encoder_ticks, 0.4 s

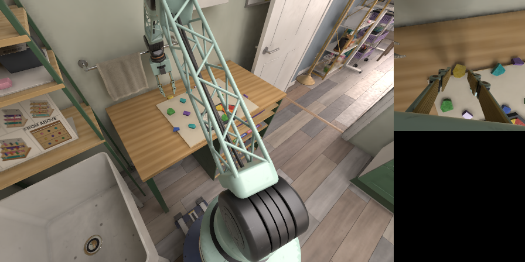R joints 13 58 76 -8 50 10, 922 -248 62, -8 -8 -99, -31 -94 11, 57. Torso joints 160. Base. Camera 41 164 785, 50 -38 -77, -60 -80 0
2201,2711,2911,1962,2613,2164,57,160,0,0,2048

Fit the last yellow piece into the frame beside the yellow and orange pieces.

2205,2720,2912,1971,2604,2161,57,160,0,0,2048
